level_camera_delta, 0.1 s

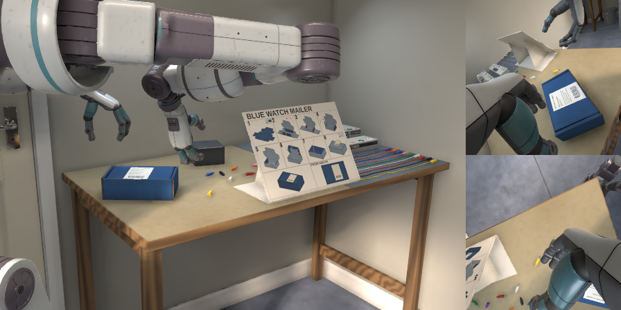R -97 357 1456, 38 43 82, -11 90 -42, 69, tips 21 13 153, 30 103 155, 6 103 154. L -411 376 1598, 0 100 0, -100 0 -8, 70, tips 21 -13 153, 30 -103 154, 6 -103 154. Base. Camera 557, 0 26 96, 100 -1 0

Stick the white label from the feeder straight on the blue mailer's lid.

done
